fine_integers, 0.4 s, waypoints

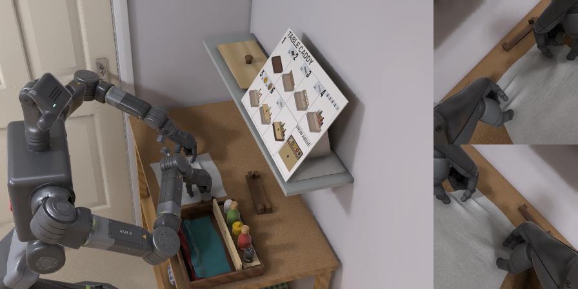R 510 94 15, -1 4 -100, 97 25 0, 17, tips 15 22 125, 15 64 126, 6 44 74, -10 40 66, -21 39 60. L 510 270 16, 0 -4 -100, -97 24 -1, 11, tips 15 -30 125, 15 -68 126, 7 -44 74, -10 -41 66, -21 -39 59. Base. Camera 142 -1325 1468, 22 73 -64, 96 -28 2
50990,9395,1534,-19015,-24599,-379,1724,1470,2175,12495,1536,6445,12593,583,4354,7385,-962,4017,6626,-2112,3874,5962,50959,27030,1556,19255,-24494,503,1060,1508,-3043,12452,1462,-6826,12639,659,-4379,7423,-963,-4057,6642,-2138,-3898,5924,0,0,0

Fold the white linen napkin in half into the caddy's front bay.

50935,9313,1161,-19054,-24605,-384,1067,1551,2337,12483,1614,5361,12553,623,4320,7366,-964,4018,6635,-2113,3892,5982,50703,27107,1066,19216,-24428,336,368,1520,-3704,12464,1530,-6636,12598,649,-4365,7358,-966,-4018,6594,-2120,-3901,5899,-2,0,2
